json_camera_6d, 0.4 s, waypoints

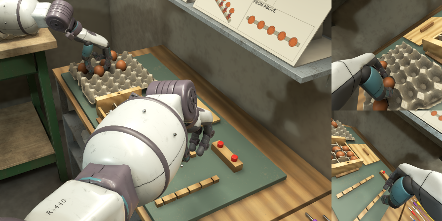R 63 102 937, -2 81 58, 62 -45 64, 19, tips 21 38 153, 30 78 155, 6 77 155. L -265 -170 1460, -3 82 58, -88 26 -40, 21, tips 22 -30 153, 22 -88 155, 9 -54 93. Base. Camera 801, 2 -81 -58
{"right": {"position": [0.063, 0.102, 0.937], "rotation": [-0.781, -0.373, 0.500, 0.624, -0.445, 0.642], "gripper": 0.019, "thumb": [0.021, 0.038, 0.153], "index": [0.030, 0.078, 0.155], "middle": [0.006, 0.077, 0.155]}, "left": {"position": [-0.265, -0.170, 1.460], "rotation": [0.479, 0.517, -0.710, -0.878, 0.258, -0.404], "gripper": 0.021, "thumb": [0.022, -0.030, 0.153], "index": [0.022, -0.088, 0.155], "middle": [0.009, -0.054, 0.093]}, "base": [0.000, 0.000, 0.000]}

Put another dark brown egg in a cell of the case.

{"right": {"position": [0.063, 0.101, 0.937], "rotation": [-0.788, -0.368, 0.493, 0.615, -0.450, 0.648], "gripper": 0.020, "thumb": [0.021, 0.038, 0.153], "index": [0.030, 0.078, 0.155], "middle": [0.006, 0.077, 0.155]}, "left": {"position": [-0.265, -0.170, 1.460], "rotation": [0.476, 0.521, -0.708, -0.879, 0.260, -0.400], "gripper": 0.004, "thumb": [0.022, -0.039, 0.151], "index": [0.024, -0.076, 0.153], "middle": [0.009, -0.053, 0.089]}, "base": [0.000, 0.000, 0.001]}
